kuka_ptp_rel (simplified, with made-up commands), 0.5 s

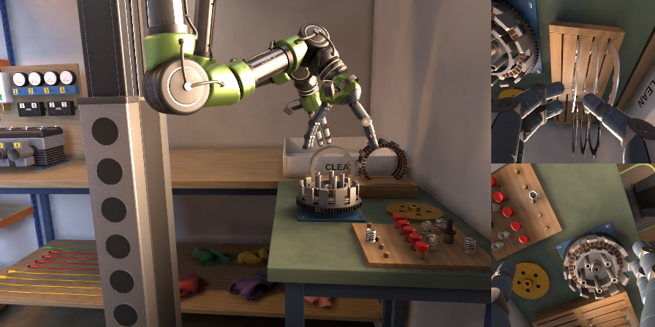R joints -40 -6 116 -38 -91 -130, 403 -52 1043, 0 -11 -99, -94 34 -4, 126, tips 0 -75 146, 12 74 147, -12 74 147. L joints -21 -18 123 -43 -101 -72, 388 192 1017, 29 -2 -96, 0 100 -3, 21, tips 0 20 146, 12 -18 146, -12 -18 146. Torso joints 810. Base. Camera 296 -873 1167, -13 97 -20, 99 12 -3

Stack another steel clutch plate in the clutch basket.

R: PTP_REL {A1 -0.13, A2 -0.09, A3 0.13, A4 -0.08, A5 -0.08, A6 0.07}
L: PTP_REL {A1 3.12, A2 6.43, A3 -7.95, A4 2.15, A5 -2.74, A6 -5.71}
L: GRIP(0.0)
L: SET_thumb({thumb_x 0.0, thumb_y -12.7, thumb_z -4.6})
L: SET_index({index_x 0.0, index_y 9.6, index_z -2.7})
L: SET_middle({middle_x 0.0, middle_y 9.2, middle_z -2.7})
